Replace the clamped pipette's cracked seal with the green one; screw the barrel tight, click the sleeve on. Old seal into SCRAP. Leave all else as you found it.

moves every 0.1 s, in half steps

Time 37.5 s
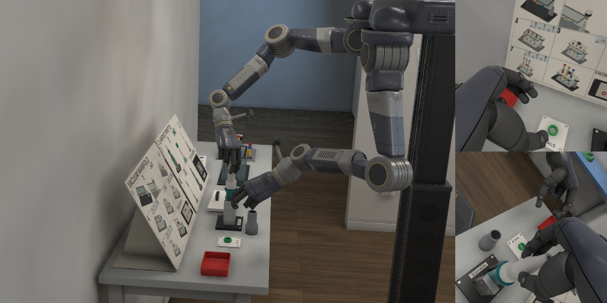C517 R509657729499600499541500409016t515530624i523561625m506560625r489543556l478542551e548557776 L518668681465580549581499559049t515485624i524421625m506422625r490460566l479461560e607618610

R503498500501402499500
R503498500501416499500t501516495i499491497m500489495
R503498500501442499500t501514496i499492498m500490496
R504498502503474500500t500512497i499493498m500491497
R503498503501494501500
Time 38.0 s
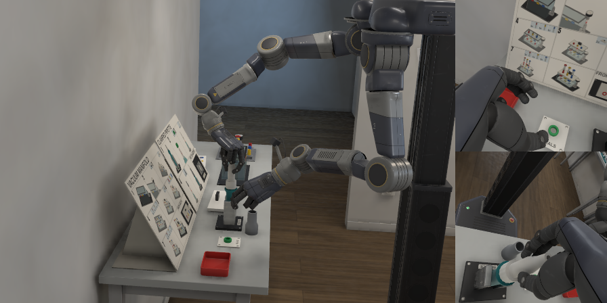C517 R509657729500600500588500452016t515529624i524561625m506560625r489543556l478542551e542563761 L518668680465580549581499559049t515485624i524421625m506422625r490460566l479461560e607618610

Rt500513496
Rt501515495i499492497m499490495
R501500501500502500500t501508498i499496499m500495498
R501500501500506500500t501500500i500501500m501500500
R501498501500522500500t500498500i500502500m500502500
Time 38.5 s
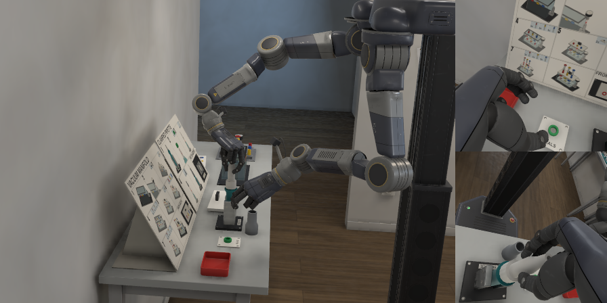C517 R509657729500600499587500451017t515529624i524561626m506561626r489543556l478542551e542563761 L518668680465580549581499559049t515485624i524421625m506422625r490460566l479461560e607618610

R501498501500546500500t500497500i500503500m500503500
R503500500500570500500t500496500i500504500m500503500
R503500500500592500500t500495500i500507500m500507499r500499502l500499501
R503498500499606501500t500498500m500507499r500498506l501497503
R501496499499610501500i500503500m500505499r500499504l500499504
